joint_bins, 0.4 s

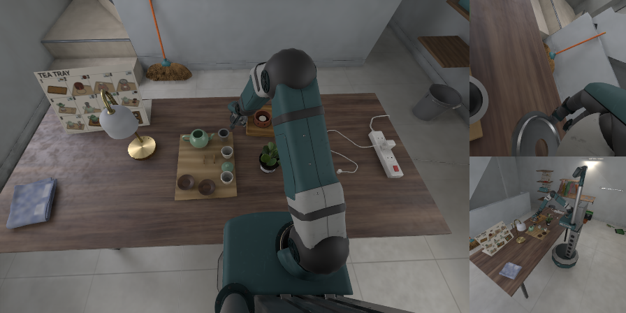R joints -15 48 101 -9 -25, 651 157 102, 15 -22 -96, 82 57 0, 57, tips 15 -2 124, 15 95 125, 7 45 63. Torso joints 663. Base. Head 0 60. Camera 7 173 848, 50 0 -87, 0 -100 0

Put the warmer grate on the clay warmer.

156 144 103 137 128 111 128 128 128 128 128 128 128 128 128 128 128 128 128 128 128
